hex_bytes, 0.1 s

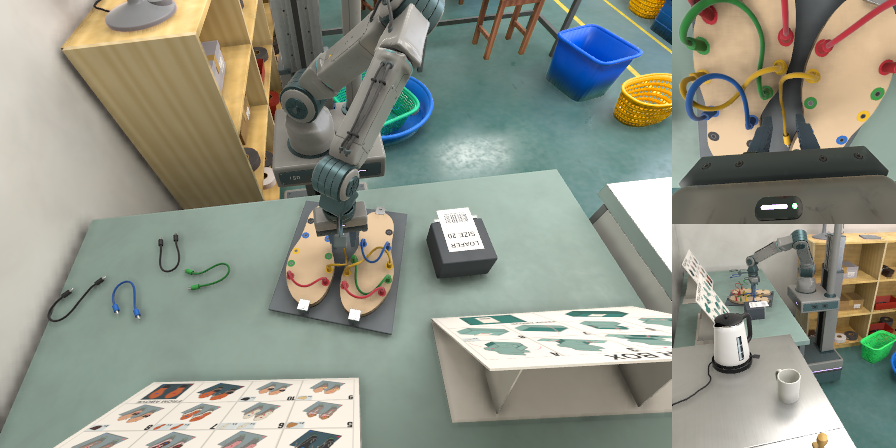R -33 667 408, 1 100 0, -99 1 -11, 33. Camera 1516, -6 82 57, 100 8 0

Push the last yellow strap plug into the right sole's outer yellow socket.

7FF80080F800800800D12
